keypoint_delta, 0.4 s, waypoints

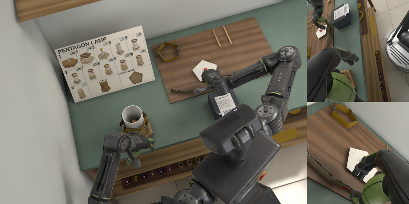R 101 1675 952, -3 99 10, -27 -11 96, 24, tips 15 28 124, 23 66 125, 6 67 126, -10 40 66, -21 39 59. L -193 1487 536, -16 98 -13, -78 -20 -60, 96, tips 15 10 124, 24 -103 125, 7 -103 125, -10 -40 66, -21 -39 59. Base. Camera 1740, -8 88 46, 100 9 0

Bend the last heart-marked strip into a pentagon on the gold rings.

R498532500498499512503501494t500505500i500495500m500494500r500500500l500500499 L500500500t500500500i500499500m500501500r500500500l500500500 B500500500
